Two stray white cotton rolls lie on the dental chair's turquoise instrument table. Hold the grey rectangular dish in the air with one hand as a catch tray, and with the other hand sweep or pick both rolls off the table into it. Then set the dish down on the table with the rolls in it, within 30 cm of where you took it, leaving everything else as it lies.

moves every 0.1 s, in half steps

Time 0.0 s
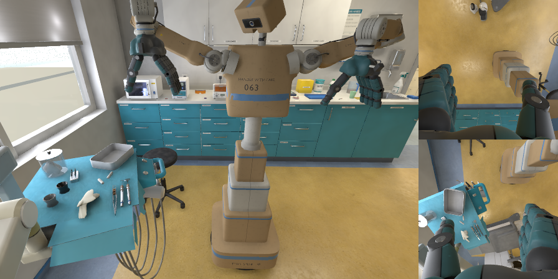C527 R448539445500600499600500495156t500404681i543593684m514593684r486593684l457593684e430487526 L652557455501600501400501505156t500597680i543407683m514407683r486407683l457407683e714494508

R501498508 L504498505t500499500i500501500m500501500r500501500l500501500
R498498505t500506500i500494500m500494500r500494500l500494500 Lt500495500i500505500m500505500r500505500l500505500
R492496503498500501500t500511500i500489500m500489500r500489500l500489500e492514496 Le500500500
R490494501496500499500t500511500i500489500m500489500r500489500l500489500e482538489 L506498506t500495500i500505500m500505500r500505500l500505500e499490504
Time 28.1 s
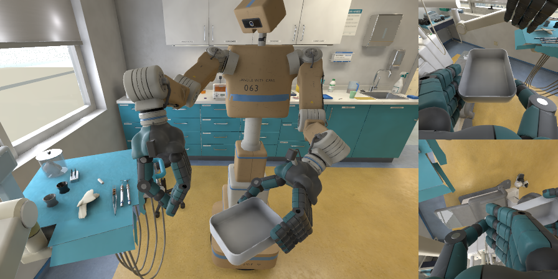C527 R479584341515595471599486508000t500488681i543505684m514505684r486505684l457505684e482541441 L535601342426554460453502589114t500569681i543429684m514429684r486429684l457429684e612576448

R603500473487496494500
R606506482487496494500
R607510490487496492500
R602516494488496491500
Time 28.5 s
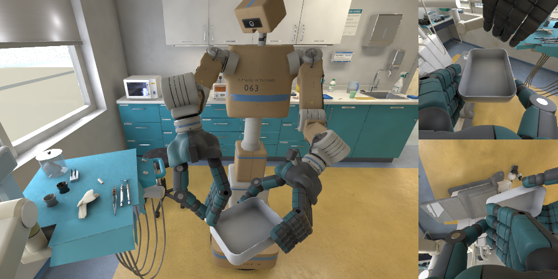C527 R501586335521591464598483512000t500488681i543505684m514505684r486505684l457505684e490548440 L535601342426553460454502589114t500569681i543429684m514429684r486429684l457429684e612576448

R592522496489496493500
R572526500492496494500
R549530502494498496500
R525528504
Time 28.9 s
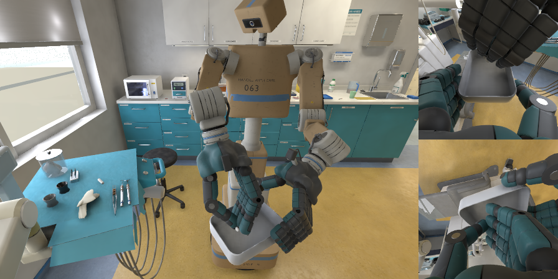C527 R517592333525588459597480515000t500488681i543505684m514505684r486505684l457505684e497556442 L535601342426553460454502589114t500569681i543429684m514429684r486429684l457429684e611576448

R510522505
R504508505
hold
hold
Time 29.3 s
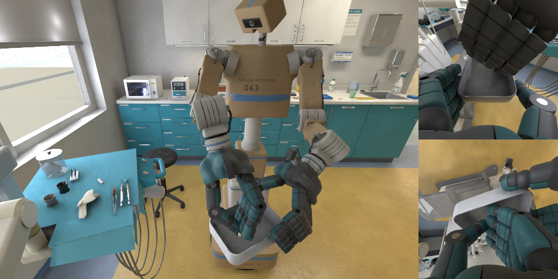C527 R518595333525587459597479516000t500488681i543505684m514505684r486505684l457505684e498557442 L535601342426553460453502589114t500569681i543429684m514429684r486429684l457429684e611576448

hold
Ri500497499m500497499r500497499l500497499
Rt500501498i500503499m500502499r500502499l500503499
R502496506t500491499i500513500m500507499r500507499l500513500
Rt500484500i500517500m500514500r500514500l500517500
Rt500484500i500518500m500514500r500514500l500518500
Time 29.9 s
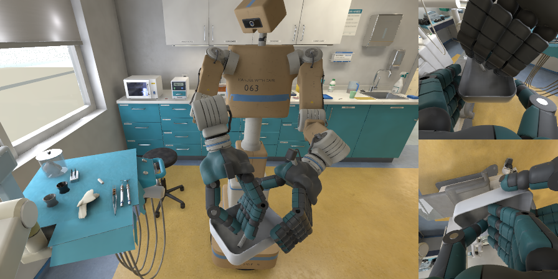C527 R518595333525587459597479516003t500483680i543512683m514512683r486512683l457512683e498557442 L535601342426554460453502589114t500569681i543429684m514429684r486429684l457429684e611576448

Rm500513500r500513500
hold
hold
hold
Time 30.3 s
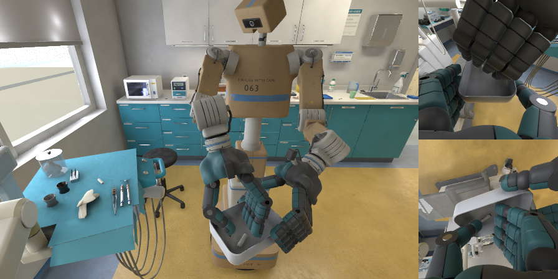C527 R518595333525587459597479516027t500472680i543525683m514525683r486525683l457525683e498557442 L535601342426553460454502589114t500569681i543429684m514429684r486429684l457429684e611576448

hold
R502494506
R500484506
R495470510501498502500
R479460520501496504500
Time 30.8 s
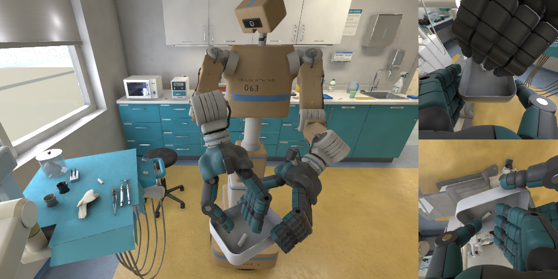C527 R517592334525588459597480517028t500472680i543525683m514525683r486525683l457525683e497556442 L535601342426553460454502589114t500569681i543429684m514429684r486429684l457429684e611576448

R460458531502492506500
R437464543505490507500
R420470551506486506500
R412474556507484508500
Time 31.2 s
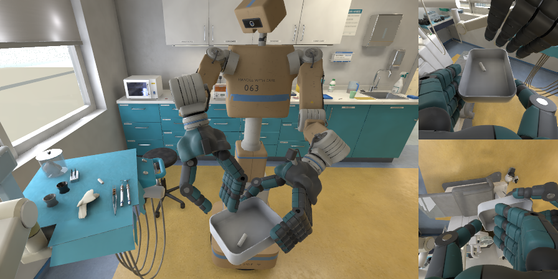C527 R502585343524590464596484524028t500472680i543525683m514525683r486525683l457525683e488556444 L535601342426553460454502589114t500569681i543429684m514429684r486429684l457429684e611576448

R410478557508484510500
R410484559508484510500
R410486559508484510500
R408492559508486510500
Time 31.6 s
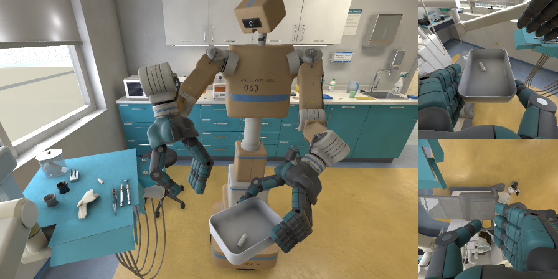C527 R482582355521593471593490535028t500472680i543525683m514525683r486525683l457525683e474556449 L535601342426553460454502589114t500569681i543429684m514429684r486429684l457429684e612575448

R408496558508486510500
R407500560508484512500
R408500559508484512500
R410504557508484510500
